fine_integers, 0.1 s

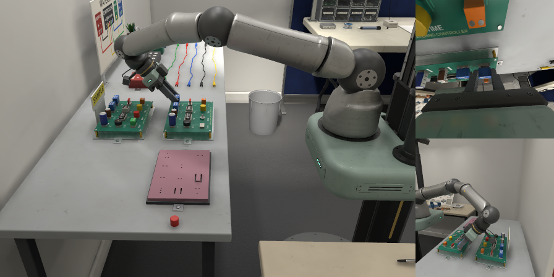R 549 -238 59, -64 -2 -76, 0 -100 3, 28. Base. Camera 409 906 559, 2 -87 -50, -100 -2 0
54873,-23766,5869,29252,-121,-10685,2765,0,0,0

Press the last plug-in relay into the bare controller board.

54926,-23892,5572,29255,-89,-10617,0,7,0,0
